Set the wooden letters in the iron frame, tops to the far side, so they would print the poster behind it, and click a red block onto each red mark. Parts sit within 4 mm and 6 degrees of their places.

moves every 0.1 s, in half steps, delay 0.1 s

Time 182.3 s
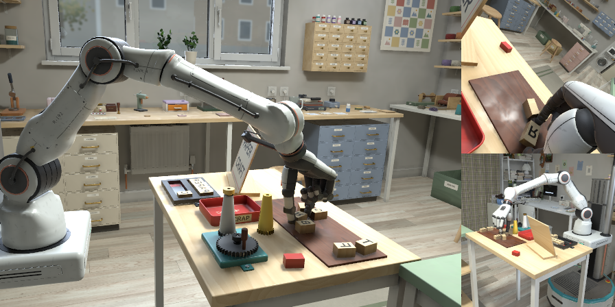C514 R552595493500600500573500569027t521533677i521600679m509562605r486557594l469556585e433501481

R500498500t500504500i500493500
Rt500504500i500493499
Rt500505499i500493498
Rt501515496i502484495m500500496r500501497l501500497
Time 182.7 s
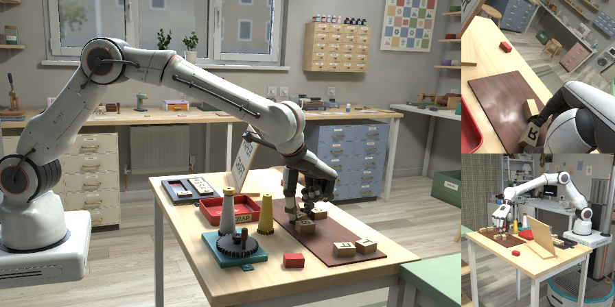C514 R552595493500600500573500569022t521535677i521595679m509562605r486557594l469556585e433502481

Rt502526493i504475492r500500496l501501496
Rt502528492i504474492m500500495r500500496
R496496501t502528492i504474492m500500495r500500496l501501496
Rr500500496
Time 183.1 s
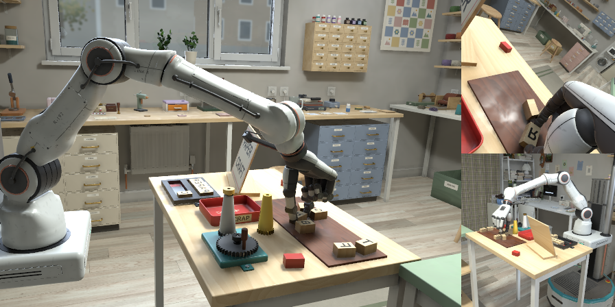C514 R552595493500600500573500569020t521536676i522593678m509562600r486557589l470556581e433502481

Rm500500496r500501496l501501497
Rm500500496r500501496l500501497
hold
R498488500m500500496r499501496l500501497
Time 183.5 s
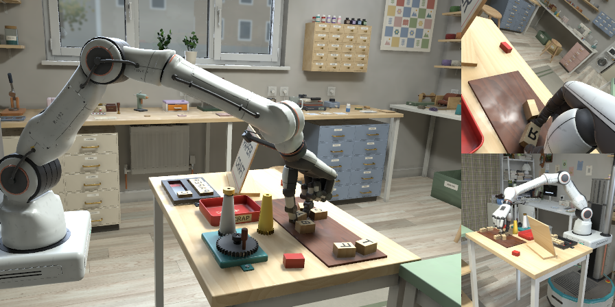C514 R552595494501600500573500569020t521537676i522594678m509562595r486558584l470558576e433501481

R498470500m500500496l500501497
R493452504500510500500
R480446511500524500500m500501497r500502498l500501498
R469456517500534500500
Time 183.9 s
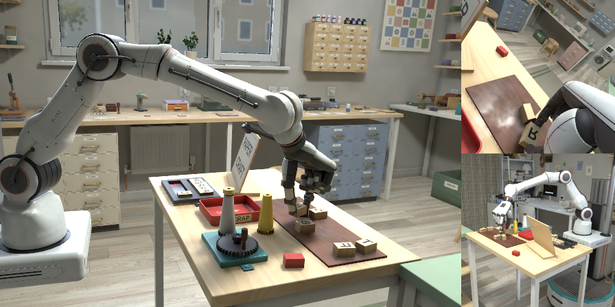C514 R551588494500600500576500565020t521537676i522594678m510562590r486559581l469559573e431500481

R464474520498542502500
R463488519498544502500
R465494518498542502500
R467498518498538502500
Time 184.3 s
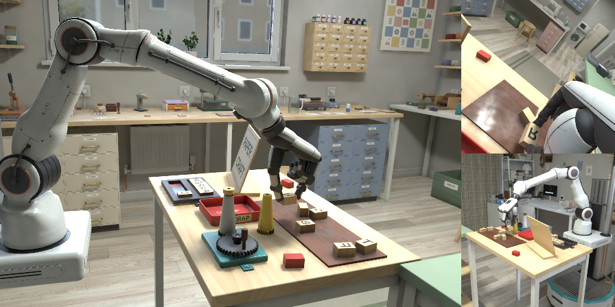C514 R543583498499600500592501538020t521537676i522594678m510563589r486560580l469560572e418492486

R469500517498534502500
R471498515498532502500
R472498514498532502500
R472498514498532502500
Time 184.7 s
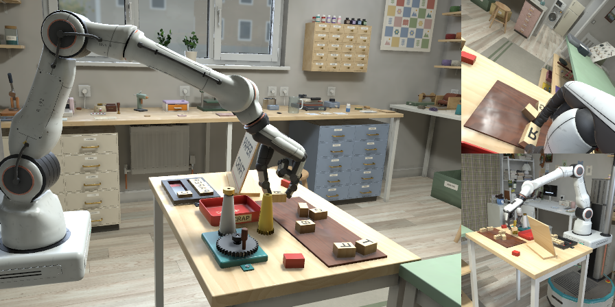C514 R537583502498600501599502513020t521537676i522594678m510563589r486560580l469560572e409488489

R471498515498532502500
R471498515498534502500
R471498515498536502500
R467498516499540504500
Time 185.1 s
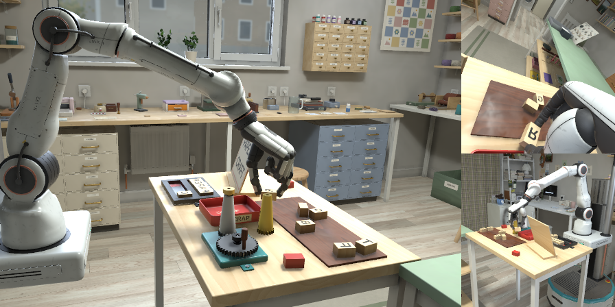C514 R531583505497600501599503488020t521537676i522594678m510563589r486560580l469560572e403486491

R463498519499544504500
R458498522499550504500
R452500523501556504500
R448500526501562504500
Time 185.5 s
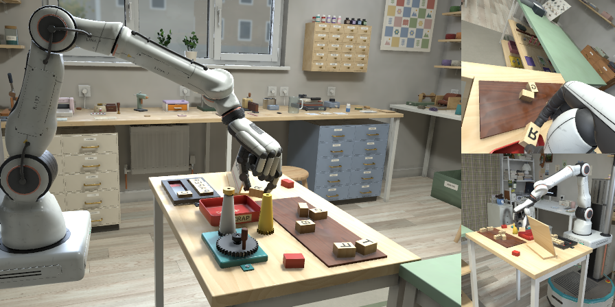C514 R523583510496600504589505454020t521537676i522594678m510563589r486560580l469560572e399485493

R445500527501564504500
R445500527501564504500
R443500527501566506500
R445500529503564505500
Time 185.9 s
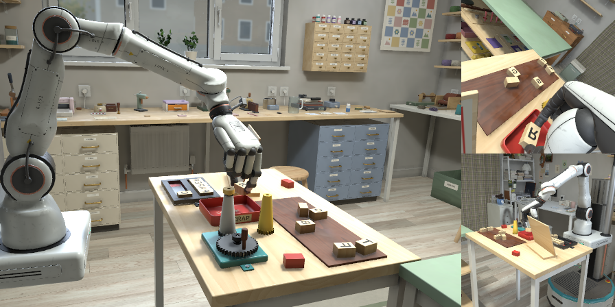C514 R512583516499600507558507419020t521537676i522594678m510563589r486560580l469560572e399485496

R443500529503564505500
R445500529503564505500
R443502529503566505500
R443502529505566505500
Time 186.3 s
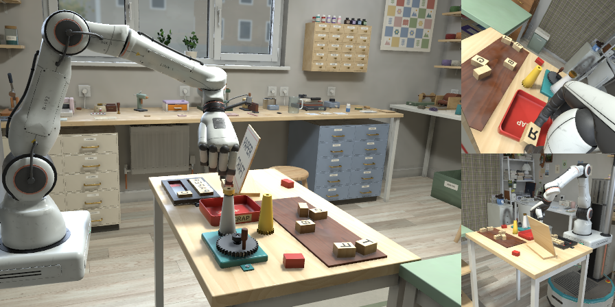C514 R501583522502599510513509401020t521537676i522594678m510563589r486560580l469560572e402487500

R443502529505564505500
R441500530505564505500
R441500530505566503500
R443502529505566503500
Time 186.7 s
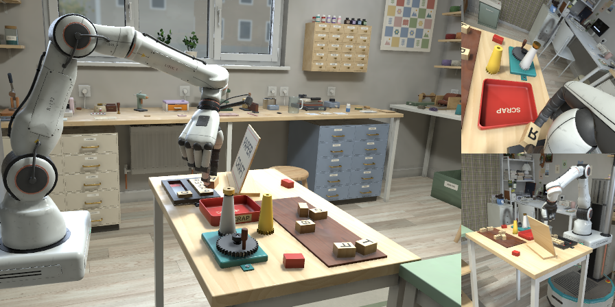C514 R489583528508599511466513407020t521537676i522594678m510563589r486560580l469560572e405488504

R441502532505566503500
R441500532504564501500
R441500530504566501500
R445504529504562501500
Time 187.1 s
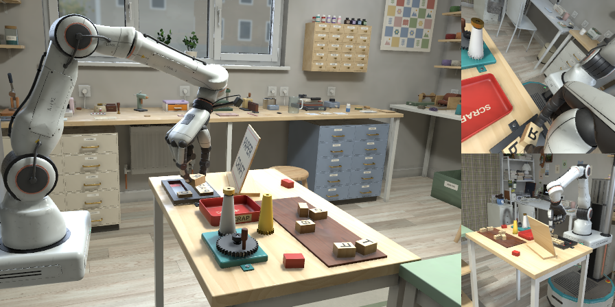C514 R477584535514599507426515434020t521537676i522594678m510563589r486560580l469560572e405488504

R451512527504556501500
R462518521504542501500
R478522511505524503500
R489518505505510503500t504527492m500501500r499501499
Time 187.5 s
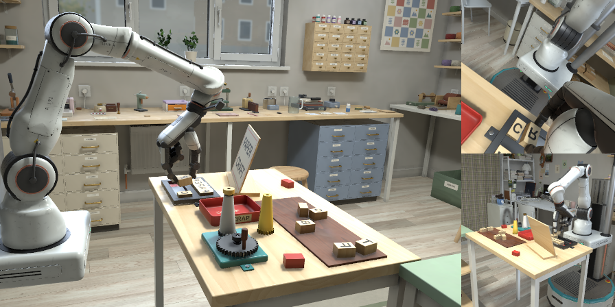C514 R469587540517599502408517465020t521537676i522594678m510563589r486560580l469560572e403488503

R496508501
hold
hold
R500500498
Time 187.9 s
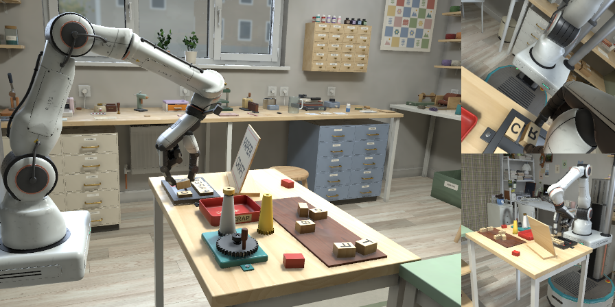C514 R468589540516599503407516468021t522537676i521594678m510564589r485561579l469560572e404488503

R499504496502498502500
R497508497503496503500
R497510497
R500510498
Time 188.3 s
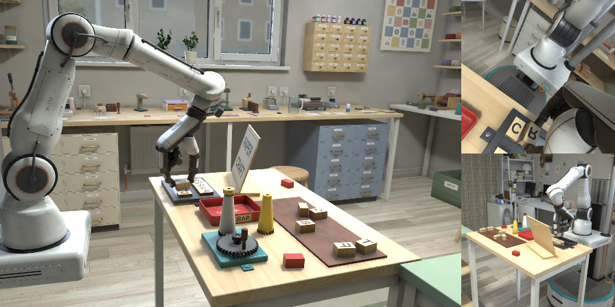C514 R468590540514599505407515466021t522537676i521594678m510564589r485561579l469560572e404488503

R500510498
R498510498
R498508498
R495504497t501527493
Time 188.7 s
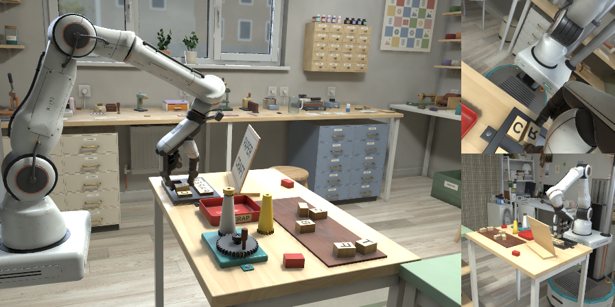C514 R468593540514599505407515466021t522537676i521594678m510564589r485561579l469560572e405488504

R495502497500500502500
R500500498498500509500
R504502499493500516500
R508504500492500518500
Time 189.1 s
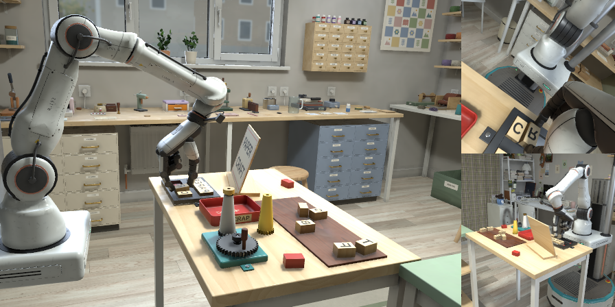C514 R468593540510599504407511466021t521536676i521593678m510564589r485561579l469560572e406489504

R508504500495500515500
R503504497
R502500498
hold
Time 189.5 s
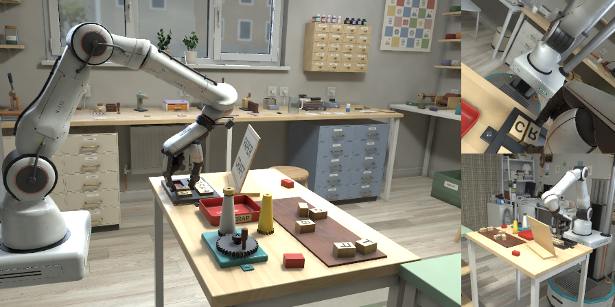C514 R468594540501600501406502466021t521537676i521593678m510564589r485561579l469560572e414492508

R500498498
hold
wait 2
R500498498498500500500
R499498496
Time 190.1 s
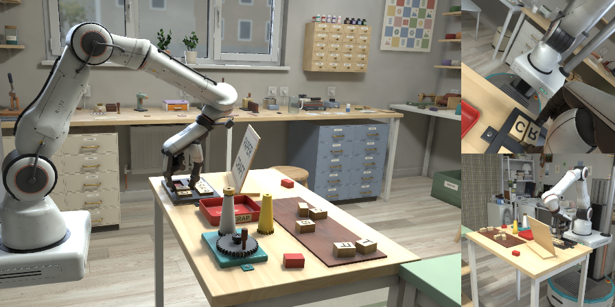C514 R469594539502600501406502466021t521537676i521593678m510564589r485561579l469560572e413492508

R499500496500500500500
hold
hold
Rt502524493i503477493
R500500498t501510498i501490498
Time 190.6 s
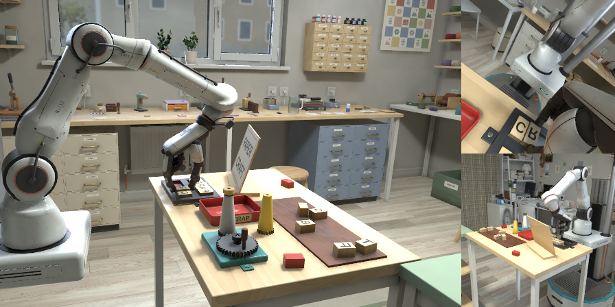C514 R469594539501600500406501466021t521537676i521593678m510564589r485561579l469560572e414492508

R498500498t500499500i500501500
Rt500499500
R498498498t500499500i500502500
R498496498t500498500i500502500
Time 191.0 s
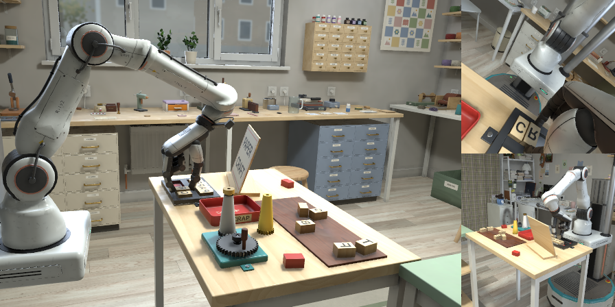C514 R468595539501600500406501466024t521535677i521595678m510564589r485561579l469560572e414492508

Rt500496500i500505500m500500501r500500501l500500501
Rm500499507r500499502l500499502
Rt500499500m499499508r500497509l501497507
Rm499500508r500498506l502497509
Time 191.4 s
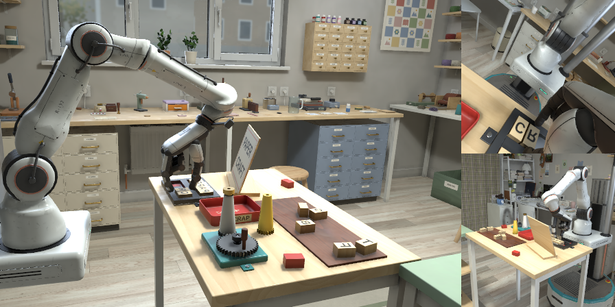C514 R468594539501600500406501466029t521531677i521600678m510564591r485560580l468560573e413492508

Rm500499505r501496506l501499505
R497494497m500501505r501498505l500500504
R497490497m500500503
R497480497m500500503
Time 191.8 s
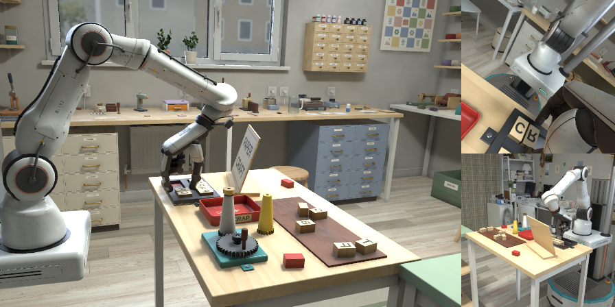C514 R468594539501600500406501466029t521532677i521601678m509563600r486556589l469557581e413492508

R499468496500496500500t500498500i500502500m500500503r499501502l501499502
R511456493500482500500t500496500i500504500m500500503
R524452490500464500500m500500502r500501502
R538464487500448500500m500499502
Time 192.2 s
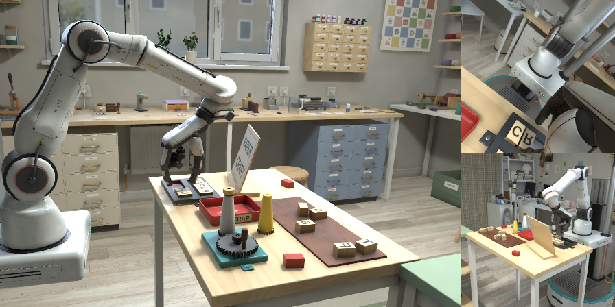C514 R469588538502600501408502460032t521530677i521604678m509563604r486557593l470556584e412491507

R544484484500438500500
R547496483498434500500
R547498483498434500500
R547498483498434498500
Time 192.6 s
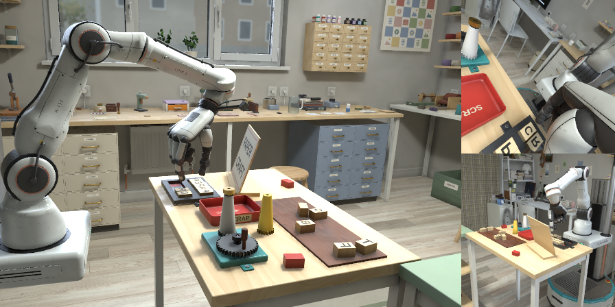C514 R478583535500600502433502425034t521528677i521605678m509562605r486557594l470556584e412492509

R547500481500434498500
R545500482500434498500
R547498483500432498500
R547498483500432498500
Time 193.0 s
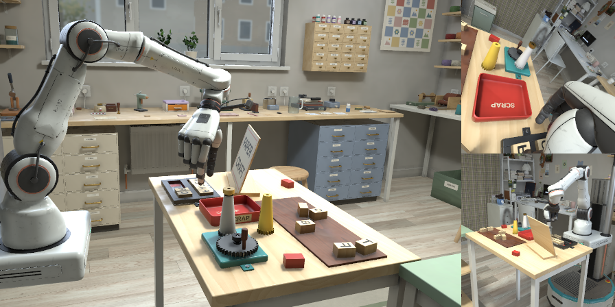C514 R488583532499600502477502403034t521528677i521605678m509562605r486557594l470556584e409491509

R546498484500434498500
R547498483500434498500
R547498483500436498500
R547498481502434498500
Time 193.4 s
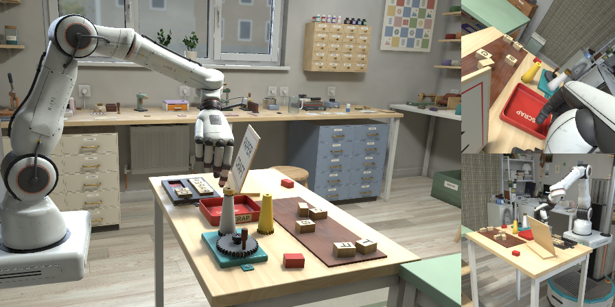C514 R499583528497600501526502404034t521528677i521605678m509562605r486557594l470556584e404488505

R546498484502434498500
R546498484501434496500
R547500483501434496500
R545498482501434496500
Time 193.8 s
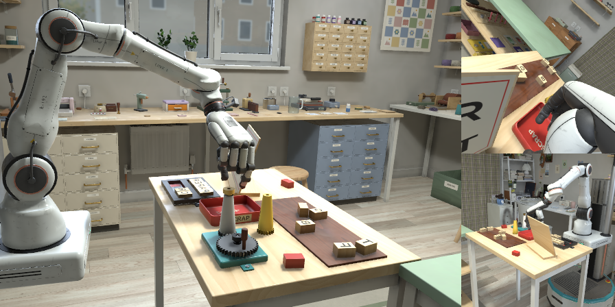C514 R509583525497600500569502428034t521528677i521605678m509562605r486557594l470556584e398486499

R545498482502434498500
R544498484502436498500
R540500487502444498500
R534498488503452495500
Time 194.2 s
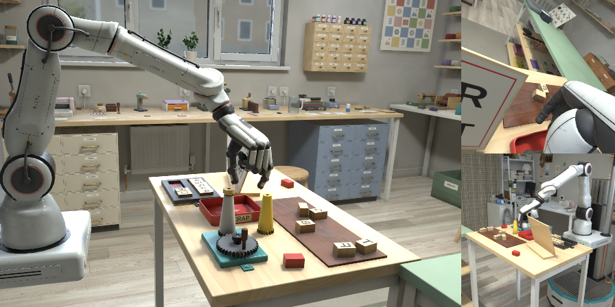C514 R519583521497600498595503469034t521528677i521605678m509562605r486557594l470556584e396485494

R532498487503456495500
R526498488502462498500
R524498490502466498500
R524498490502468498500
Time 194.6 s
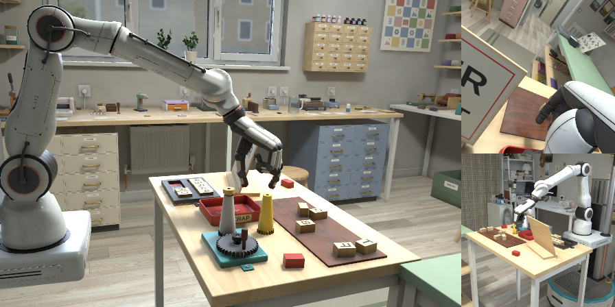C514 R526583519498600497600502502034t521528677i521605678m509562605r486557594l470556584e399485493

R523500491502468498500
R523500491504468499500
R523498491504470499500
R523498491502468500500
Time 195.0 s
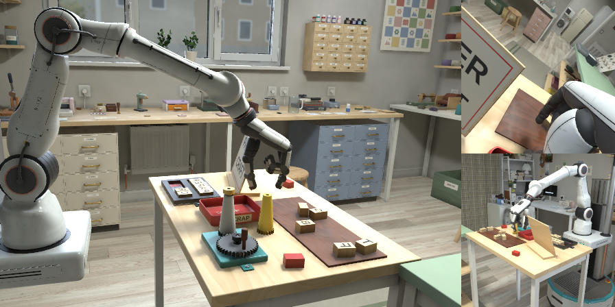C514 R531583517499600497596501526034t521528677i521605678m509562605r486557594l470556584e404486492

R524498490502464498500
R526498490502462498500
R530498489502458500500
R532500489502454500500
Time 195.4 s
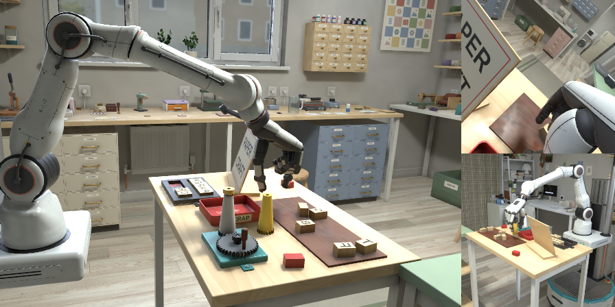C514 R537583515501600497586501551034t521528677i521605678m509562605r486557594l470556584e412489490

R538500485502448500500
R539500483502444500500
R541500483502440500500
R539502483502442500500
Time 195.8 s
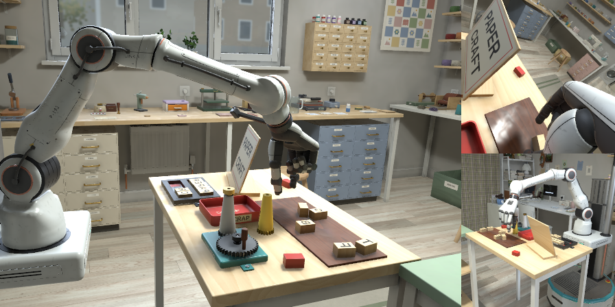C514 R545582512502600497560501580034t521528677i521605678m509562605r486557594l470556584e427497487

R538502485502446500500
R534506486500454500500
R528512490500460502500
R523516491500466502500
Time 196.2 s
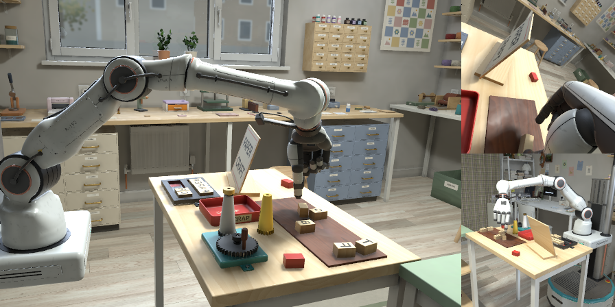C514 R554583509504600499523500597034t521528677i521605678m509562605r486557594l470556584e446513484

R515522493500476500500
R507524496500486500500
R502516498
hold
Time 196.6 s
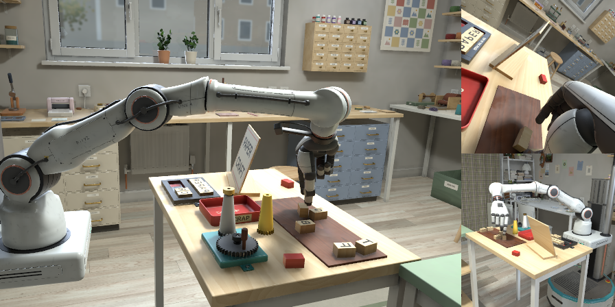C514 R558587508504600500504500600034t521528677i521605678m509562605r486557594l470556584e456528482

hold
hold
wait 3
R497498503
hold
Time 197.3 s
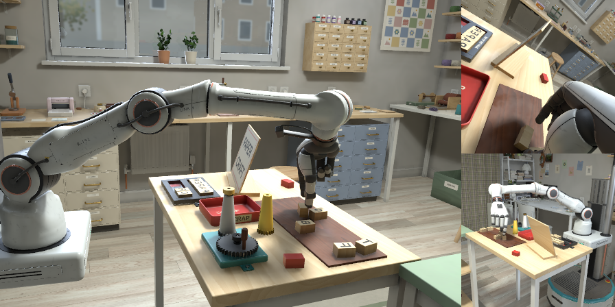C514 R558588508504600500504500600034t521528677i521605678m509562605r486557594l470556584e457529482

hold
hold
R498508500498500500500
R498520500498502502500
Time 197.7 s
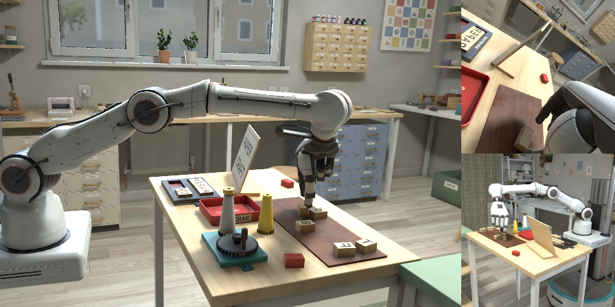C514 R558588508504600500504500600034t521528677i521605678m509562605r486557594l470556584e457529483

R498526502
R500522500
R500512500
R498506498t500501500i500498500
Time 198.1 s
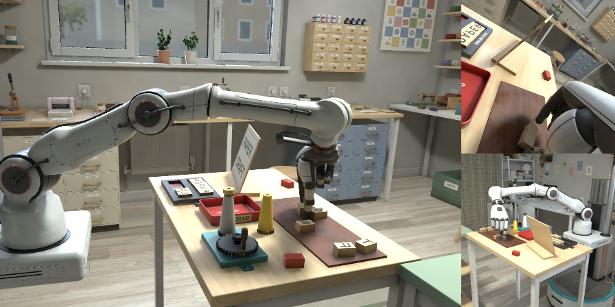C514 R558594508503600499505501600034t521528677i521605678m509562605r486557594l470556584e457530483

R496504499
Rt500503500i500497500
R498500500t500505500i500494500
R500498500t500505500i500494500
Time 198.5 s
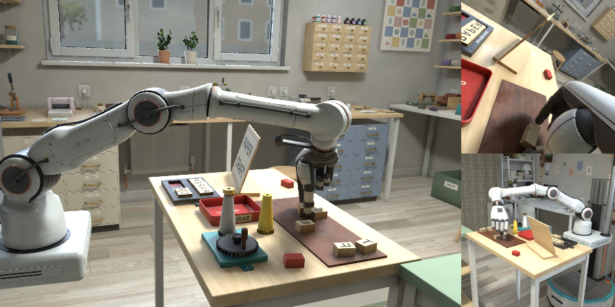C514 R558595508503600499505501600031t521530677i521603678m509562605r486557594l470556584e457529483

Rt500504500i500494500
Rt500504500i500494500
Rt500504500i500494500
Rt500504500i500497500
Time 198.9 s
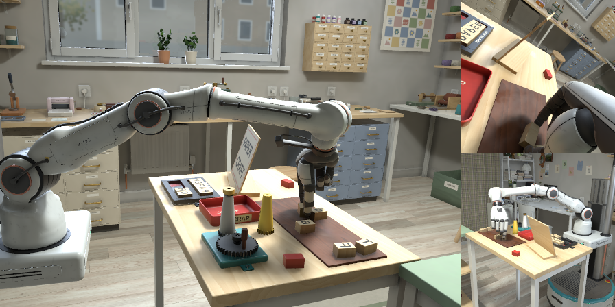C514 R558595508503600499505501600023t521535677i522596679m509562605r486557594l470556584e457530483

Rt501509498i501490497m500500498r500500499l500500499
Rt502519495i503480494m500499495r500500496l500500496
Rt502527492i504472491l501501496
Rm500500495r500500496l501501496
Rt502527492m500500495r500500496l501501497
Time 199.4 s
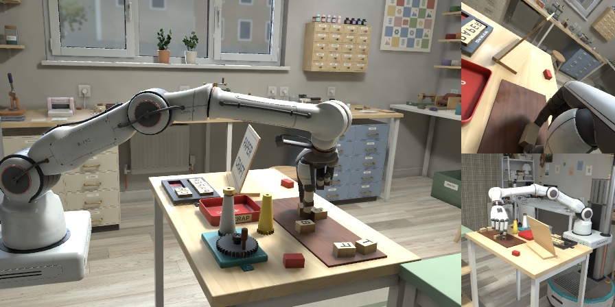C514 R558595508503600499505501600020t522537676i522594678m509561601r486557590l470556581e457530483

Ri504473491r500500496l501501497
Rm500500496r499501496l500501497
R498496500m500500496r499501496l500501497
R498480500
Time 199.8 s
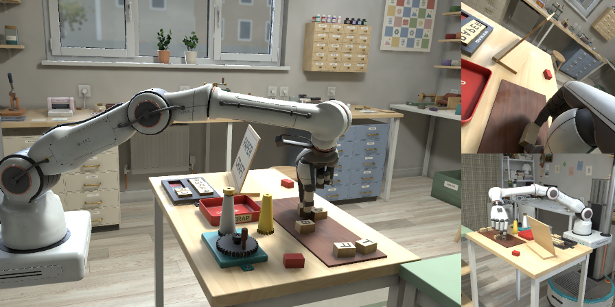C514 R558595508503600499505501600019t521537676i522594678m509561596r486557586l470558577e457530483

R498462498500500498500m500501496r500501496l500501497
R501446494499508494500
R503440487498516490500
R507452478498526484500m500502498r500502498l500501499
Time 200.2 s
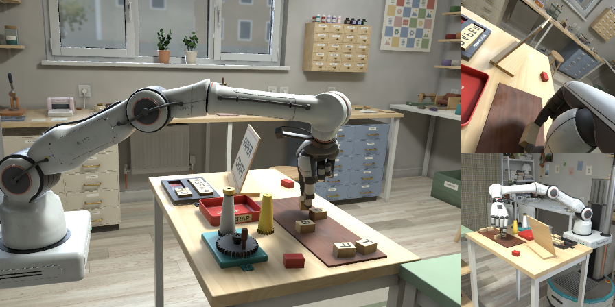C514 R558588507505600499507501600020t521537676i522594678m509562591r486558581l469559573e455527483

R512472471497534478500
R513488466495538477500
R513494466492540475500
R513498468490540474500
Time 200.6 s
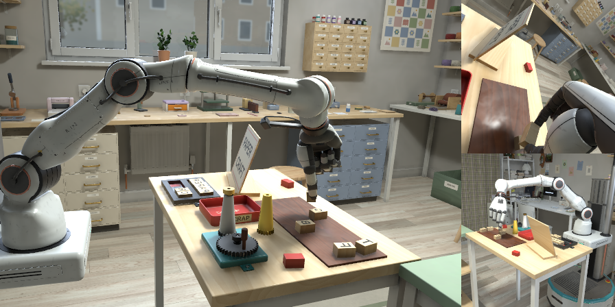C514 R562581501517598494530501595021t521537676i522594678m509564589r486560579l469560572e443511482

R515500468488540472500
R517502467484544473500
R517502467482544475500
R515500474483538479500
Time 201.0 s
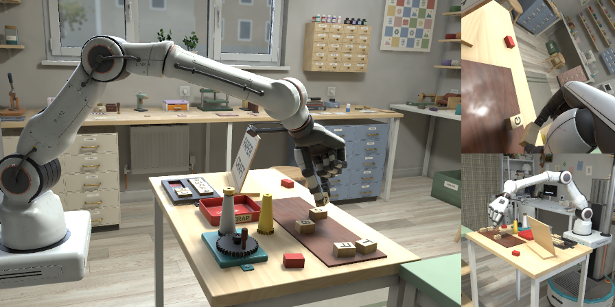C514 R566581493529593478559501581021t521537676i522594678m509564589r486560579l469560572e431500485

R512500479484530483500
R511500483486524485500
R509498486487522489500
R509500486488520490500
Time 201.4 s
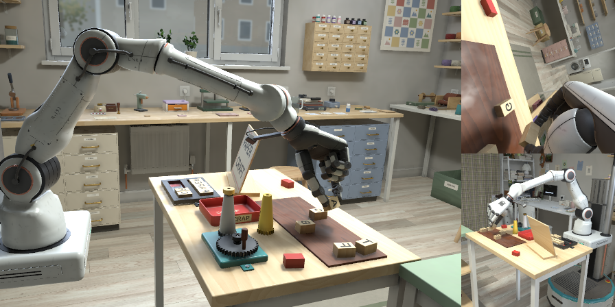C514 R569581487533586461576500564021t521537676i522594678m509564589r486560579l469560572e426496488

R510500488488516492500
R508502488488516492500
R508500490490516492500
R510500488488518494500
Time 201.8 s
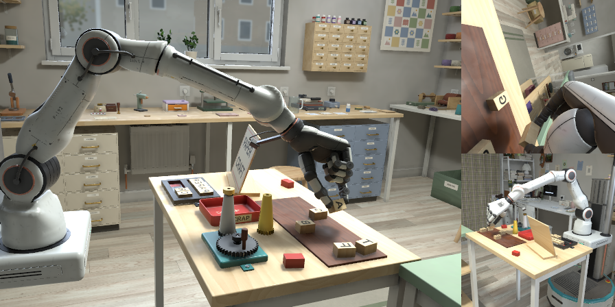C514 R571581483531581450585500553021t521537676i522594678m509564589r486560579l469560572e427497490

R511500483487520495500
R513502483484524491500
R516504480482530492500
R524508472475538491500
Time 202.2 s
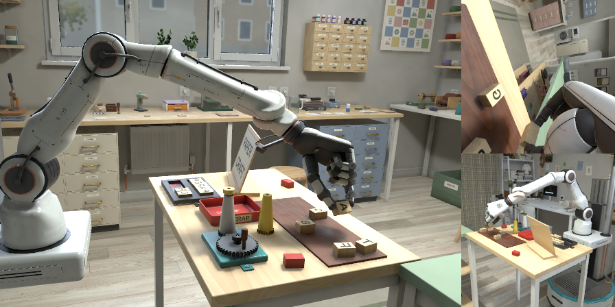C514 R573581480526575439592500540021t521537676i522594678m509564589r486560579l469560572e430499493

R529514467469544491500
R528534469470542492500
R521550475474534495500
R511552485483520498500
